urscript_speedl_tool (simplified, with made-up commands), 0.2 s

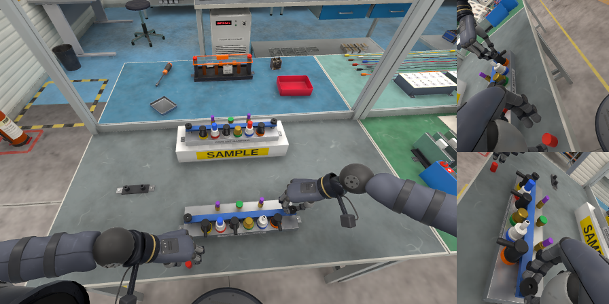R 201 627 276, 0 100 0, -97 0 23, 14, tips 8 30 123, 24 59 125, 7 60 125, -10 40 60, -21 40 54. L -115 634 129, 3 100 1, -97 4 -25, 29, tips 15 -25 125, 23 -69 125, 7 -69 125, -10 -40 66, -21 -39 59. Base. Camera 693, 0 78 63, 100 0 0

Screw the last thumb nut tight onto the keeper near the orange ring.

right: speedl(in_tool([0.002, -0.005, 0.001, 0.00, 0.01, 1.11]), a=5)
right: rq_move(254)
right: set_thumb([0.007, 0.013, -0.007])
right: set_index([0.001, -0.009, -0.001])
right: set_middle([-0.003, -0.006, -0.003])
right: set_ring([0.000, 0.005, -0.008])
right: set_little([-0.001, 0.008, -0.007])
left: speedl(in_tool([0.000, 0.000, 0.000, 0.00, 0.00, 0.00]), a=5)
left: rq_move(180)
left: set_thumb([0.000, 0.000, 0.000])
left: set_index([0.000, 0.000, 0.000])
left: set_middle([0.000, 0.000, 0.000])
left: set_ring([0.000, 0.000, 0.000])
left: set_little([0.000, 0.000, 0.000])
set_base([0.000, 0.000, 0.00])
